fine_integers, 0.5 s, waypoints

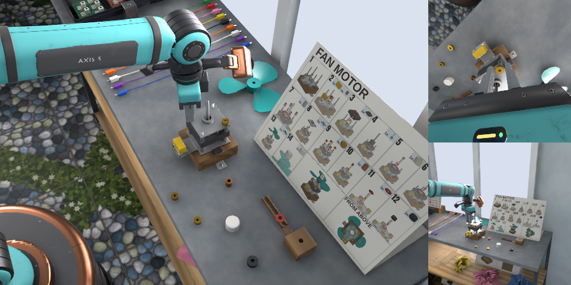R 637 141 130, 0 0 -100, 10 99 0, 25. Camera 542 -517 926, 13 57 -81, 97 -23 0
63658,14122,12955,-1628,-31338,63,2479

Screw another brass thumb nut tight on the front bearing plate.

63631,14106,12944,17364,-26191,27,2479
